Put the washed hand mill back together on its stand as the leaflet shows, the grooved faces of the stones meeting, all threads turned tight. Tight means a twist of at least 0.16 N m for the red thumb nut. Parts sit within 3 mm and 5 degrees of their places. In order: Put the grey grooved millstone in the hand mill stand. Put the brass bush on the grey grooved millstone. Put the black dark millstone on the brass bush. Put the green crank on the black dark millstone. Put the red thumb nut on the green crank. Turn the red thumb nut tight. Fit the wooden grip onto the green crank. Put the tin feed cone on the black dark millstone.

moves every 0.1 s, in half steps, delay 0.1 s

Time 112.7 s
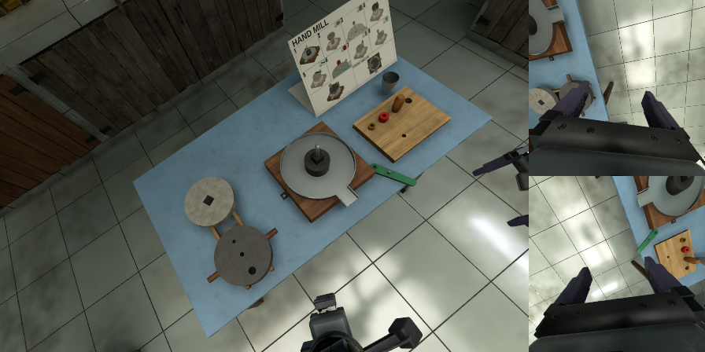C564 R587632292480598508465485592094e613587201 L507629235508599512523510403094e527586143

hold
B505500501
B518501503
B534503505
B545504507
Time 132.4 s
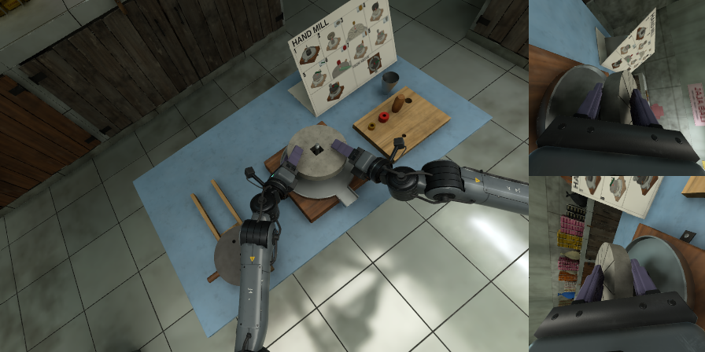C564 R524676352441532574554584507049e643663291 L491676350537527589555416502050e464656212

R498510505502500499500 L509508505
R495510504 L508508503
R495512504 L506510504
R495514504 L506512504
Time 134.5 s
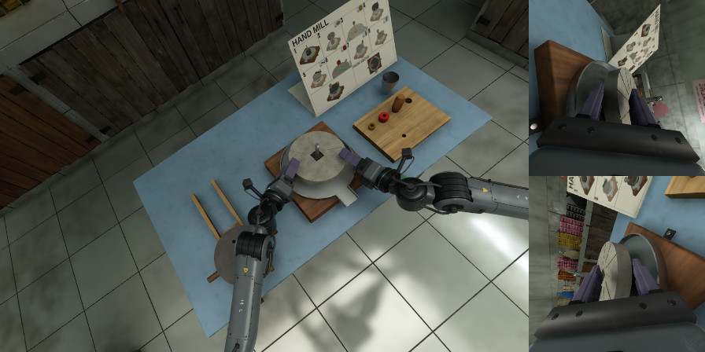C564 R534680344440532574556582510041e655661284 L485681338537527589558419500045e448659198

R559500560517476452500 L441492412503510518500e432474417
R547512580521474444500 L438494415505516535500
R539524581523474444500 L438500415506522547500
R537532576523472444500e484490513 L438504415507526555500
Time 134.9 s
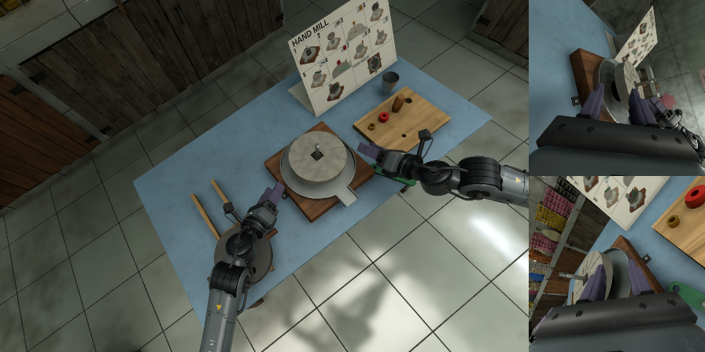C564 R546682357442543569578554532040e657658283 L472679318539531587572431492045e435652180

R539538575521474444500 L439508417507528560500
R541536581521474444500 L442506420507530560500
R539536581517478452500 L444506425507530560500
R534532575513484467500 L443506428509528561500
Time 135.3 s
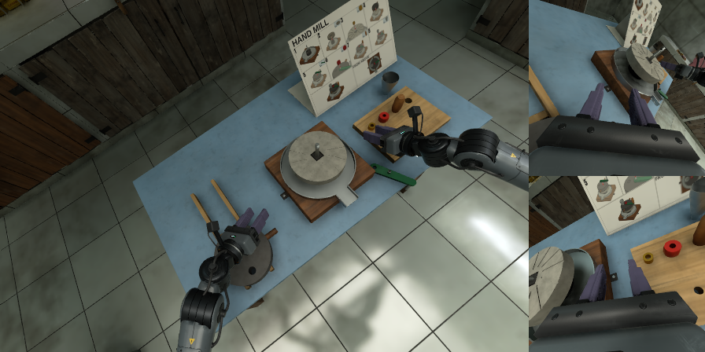C564 R555690374449556565583513554040e651657287 L459680301540543581591469472045e429642166

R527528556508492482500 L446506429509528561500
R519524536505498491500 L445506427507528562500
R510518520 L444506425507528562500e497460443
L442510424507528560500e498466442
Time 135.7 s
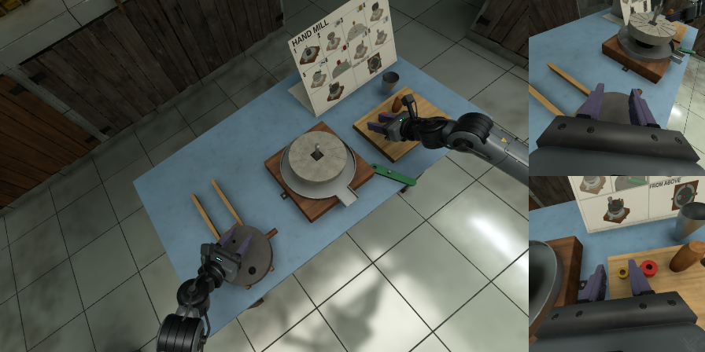C564 R560696385453559566581500559040e648658289 L447681285533555577587515452045e428634153

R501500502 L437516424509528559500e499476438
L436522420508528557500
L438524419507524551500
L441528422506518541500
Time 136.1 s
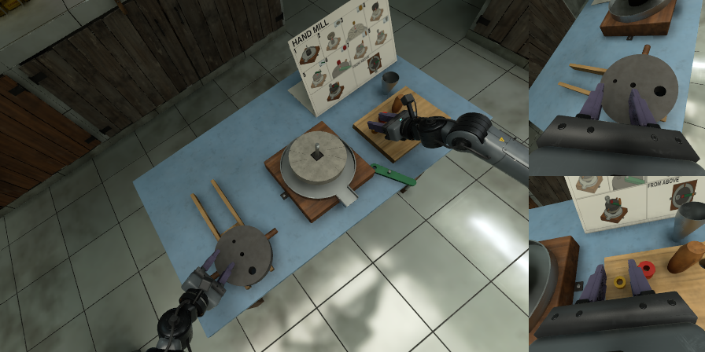C564 R560696386453559566581500558040e648658289 L433685268523562575560551439045e427631138

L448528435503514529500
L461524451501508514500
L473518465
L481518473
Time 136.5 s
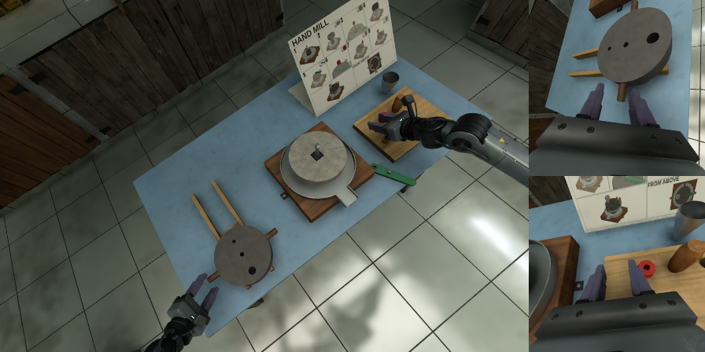C564 R560696385453559566581500558040e648658289 L423690254518564575544563436045e427635128

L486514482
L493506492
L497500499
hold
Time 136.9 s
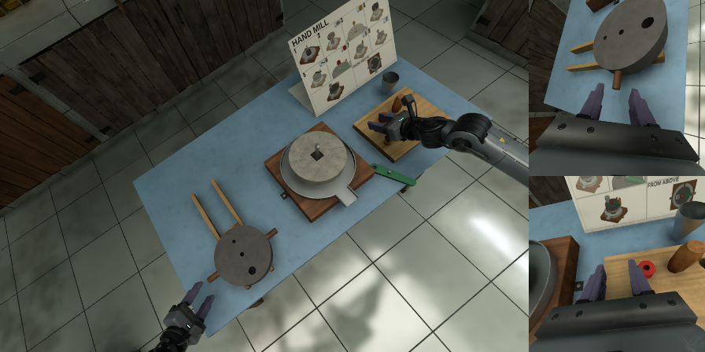C564 R560696385453559566581500558040e648658289 L420693251518564575545562436045e427636126

hold
hold
R512498482
R524496462
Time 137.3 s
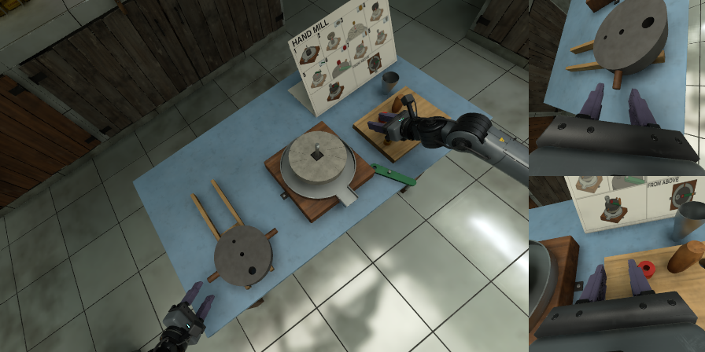C564 R561696384453559566581500558040e650658288 L420693251518564575545562436045e427636126

R540496443
R546498432498498501500
R537502442
R524506462
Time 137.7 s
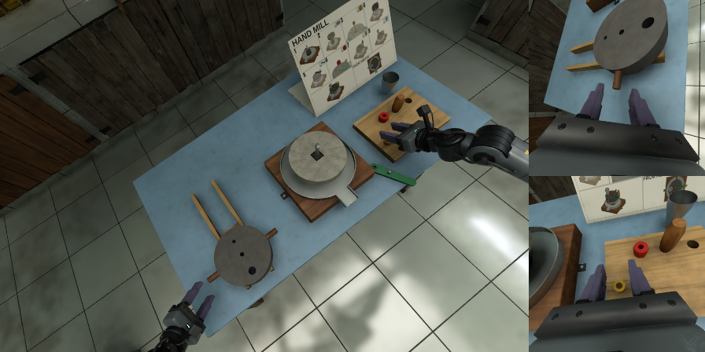C564 R569695371453559565581500559040e662655280 L420693251518564575545562436045e427636126

R510504483
R502502495
hold
hold
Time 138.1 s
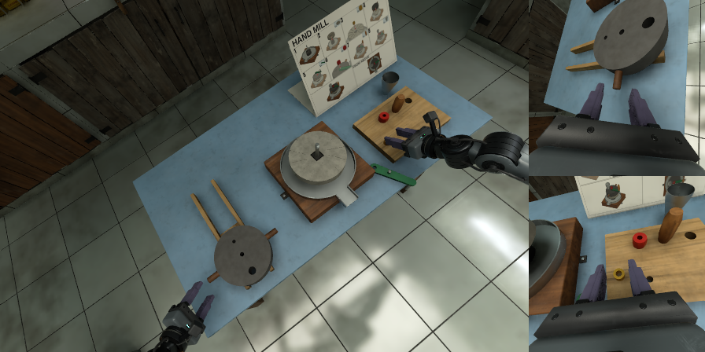C564 R571696369452559565581500559040e664655278 L420693251518564575545562436045e427636126

hold
R497512503
R494524507
R492530507
R494530507
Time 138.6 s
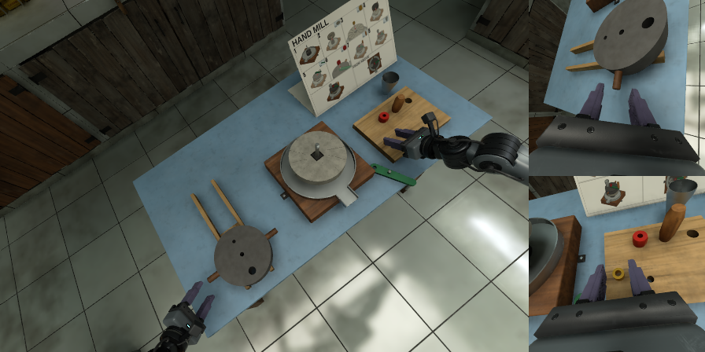C564 R570700370452559565581500559040e663656279 L420693251518564575545562436045e427636126

R494528507
R496522506
R497512503502502499500
R500504500
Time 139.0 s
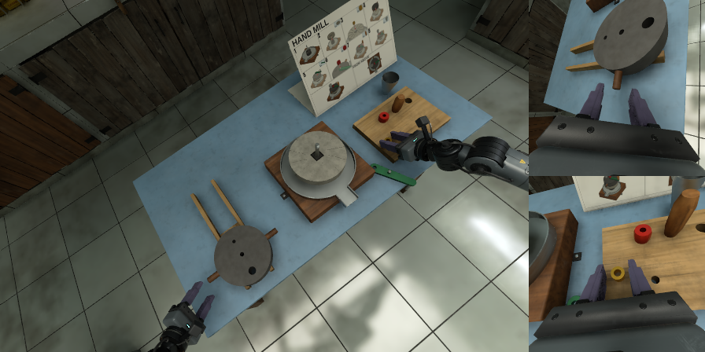C564 R569705371452559565581500559040e662657280 L420693251518564575545562436045e427636126

R500500500500500500500
R500500500500500500460
hold
hold
